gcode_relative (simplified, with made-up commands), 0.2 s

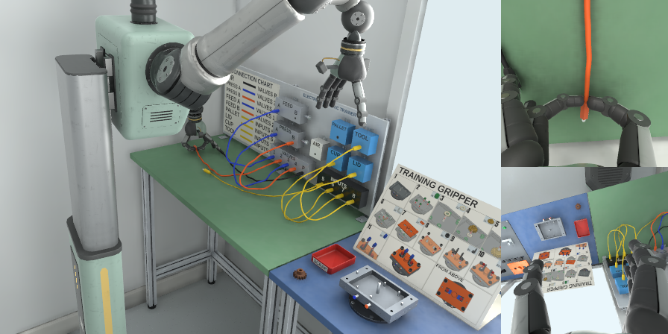R 480 -310 1337, 0 0 -100, 0 100 0, 126, tips 0 -75 145, 23 74 147, 0 74 147, -23 74 147. L 446 569 874, 8 5 -100, -98 20 -7, 2, tips 0 12 127, 23 -97 134, 0 -7 130, -23 -85 141. Base. Camera -312 -1207 1707, 46 78 -42, 88 -48 6

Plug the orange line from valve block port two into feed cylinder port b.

T1 G91 G1 X-0.5 Y-0.1 Z0.2
T2 G91 G1 X-0.6 Y0.1 Z13.6 A0.0 B0.0 C0.0 S0.0
T2 M100 (thumb) 0.0 4.3 4.7
T2 M100 (index) 0.0 4.3 3.2
T2 M100 (middle) 0.0 -7.7 7.6
T2 M100 (ring) 0.0 4.5 2.1
